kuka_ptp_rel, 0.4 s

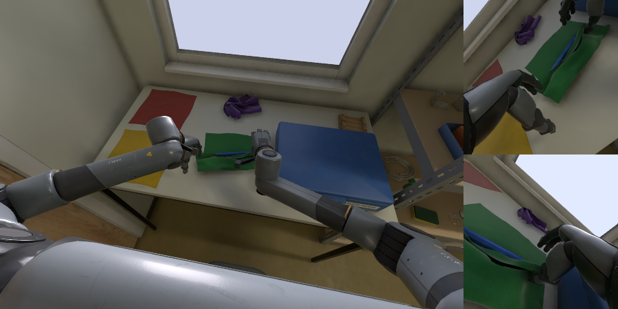R joints 30 27 -68 84 -22 -51 86, 597 -2 835, 35 5 -94, 93 13 35, 58, tips 17 10 124, 27 84 125, 6 84 125, -16 84 121. L joints 14 61 -45 120 34 -65 49, 473 225 863, -24 3 -97, -96 13 25, 76, tips 17 -1 124, 28 -93 125, 6 -93 124, -17 -93 121. Torso joints 733. Base. Head 10 56. Camera 120 12 1476, 55 10 -83, 17 -99 0

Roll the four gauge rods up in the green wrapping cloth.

R: PTP_REL {A1 0.63, A2 -0.38, A3 0.29, A4 -1.01, A5 0.60, A6 0.55, A7 -0.33}
L: GRIP(75.6)
